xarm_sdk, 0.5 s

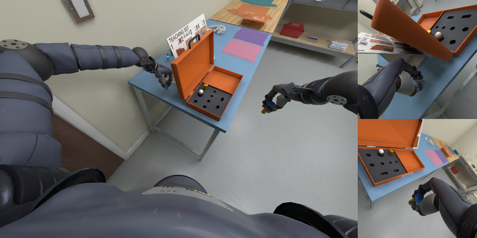R 470 -301 172, 0 0 -100, 100 8 0, 10, tips 15 31 125, 24 57 126, 6 56 125, -10 43 56, -22 42 51. L 636 163 82, 3 3 -100, -74 68 0, 11, tips 15 -33 125, 25 -56 126, 6 -61 126, -10 -41 57, -22 -41 51. Base. Head 9 57. Camera 120 10 550, 53 8 -84, 15 -99 0
right.set_servo_cartesian([470.0, -300.5, 172.1, -179.8, -0.1, 94.9])
right.set_gripper_position(87)
right.move_thumb(14.6, 31.5, 124.6)
right.move_index(23.8, 57.0, 125.9)
right.move_middle(5.8, 55.8, 125.0)
right.move_ring(-10.1, 43.0, 55.8)
right.move_little(-21.8, 41.9, 51.1)
left.set_servo_cartesian([635.9, 162.6, 81.8, -179.9, 2.3, -132.6])
left.set_gripper_position(97)
left.move_thumb(15.0, -32.7, 124.8)
left.move_index(24.9, -56.1, 126.3)
left.move_middle(5.6, -61.1, 125.5)
left.move_ring(-9.9, -41.4, 56.6)
left.move_little(-21.6, -41.4, 51.2)
base.move(0.0, 0.0, 0.0)
head.move(8.6, 57.3)

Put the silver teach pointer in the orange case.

right.set_servo_cartesian([469.4, -300.3, 172.6, -179.8, 0.0, 94.8])
right.set_gripper_position(0)
right.move_thumb(17.1, 42.4, 121.7)
right.move_index(21.9, 48.5, 122.8)
right.move_middle(5.8, 54.3, 124.1)
right.move_ring(-10.0, 42.6, 55.9)
right.move_little(-21.3, 41.4, 51.4)
left.set_servo_cartesian([536.4, 191.7, 114.6, -180.0, 2.3, -132.6])
left.set_gripper_position(0)
left.move_thumb(17.1, -44.2, 121.7)
left.move_index(23.1, -49.4, 124.0)
left.move_middle(5.6, -56.0, 123.5)
left.move_ring(-10.1, -43.5, 55.5)
left.move_little(-21.0, -40.9, 51.4)
